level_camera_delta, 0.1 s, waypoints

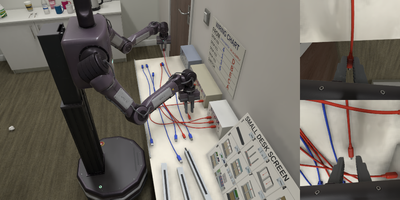R 185 895 932, 4 97 -26, 99 0 16, 23. L 73 881 1644, 1 97 26, -100 1 1, 12. Base. Camera 1699, -3 65 76, 100 4 0

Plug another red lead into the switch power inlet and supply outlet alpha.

R500501499500500500500 L498500507500502500488 B501500500
